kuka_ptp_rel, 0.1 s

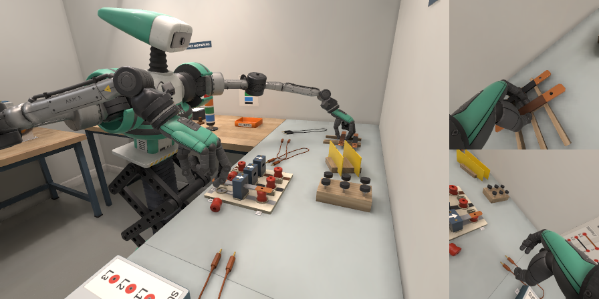R joints 122 93 -98 123 90 -66 12, 459 -326 991, -1 0 -100, 94 34 -1, 38, tips 15 20 124, 23 73 126, 6 74 125, -10 40 66, -21 39 60. L joints 96 52 -106 35 120 -43 -26, 662 546 826, -1 0 -100, -100 0 1, 16, tips 15 -31 124, 24 -62 126, 7 -62 125, -10 -40 62, -21 -40 57. Torso joints 200. Base. Camera 718 -676 1216, -47 81 -36, 87 49 -6

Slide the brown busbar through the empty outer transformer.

R: PTP_REL {A1 -0.01, A2 -0.06, A3 -0.01, A4 -0.02, A5 -0.02, A6 0.00, A7 0.04}
R: GRIP(38.5)
L: PTP_REL {A1 2.94, A2 2.20, A3 -1.63, A4 5.01, A5 -3.27, A6 0.67, A7 5.07}
L: GRIP(0.7)
L: SET_ring({ring_x 0.0, ring_y 0.0, ring_z -1.5})
